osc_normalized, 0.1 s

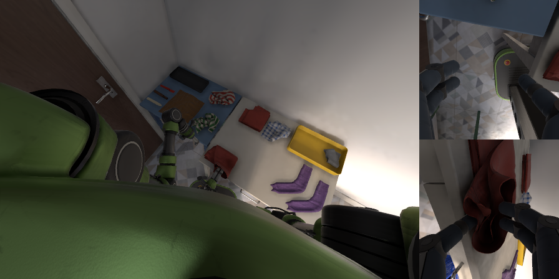R 247 10 808, 86 -23 -45, 44 -12 89, 25, tips 0 -22 146, 12 20 146, -12 20 147. L 372 244 861, 0 2 -100, -18 -98 -2, 75, tips 0 47 146, 12 -45 146, -12 -45 147. Base. Camera 87 19 1670, 37 12 -92, 31 -95 0

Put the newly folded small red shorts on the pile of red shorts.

[-0.031, 0.011, 0.001, 0.009, 0.024, 0.001, 0.61, 0.000, 0.000, 0.000, 0.000, 0.000, 0.000, 0.000, 0.000, 0.000, 0.000, 0.000, 0.000, 0.000, 0.000, 0.000, -0.20, 0.000, 0.000, 0.000, 0.000, 0.000, 0.000, 0.000, 0.000, 0.000, 0.000, 0.000, 0.000]
